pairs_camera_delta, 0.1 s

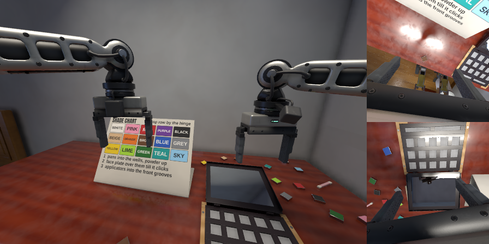R 210 96 330, 0 97 23, -100 0 -1, 110. L -153 54 329, 0 97 24, 100 0 1, 110. Base. Head -1 14. Camera 384, 0 -97 -24

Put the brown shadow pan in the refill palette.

R: position x=+0 y=+0 z=+0 rotation rx=+0.1 ry=+0.0 rz=+0.0 | L: position x=+0 y=+0 z=+0 rotation rx=+0.0 ry=+0.0 rz=+0.1 | base forward=+0 left=+0 turn_left=+7.0
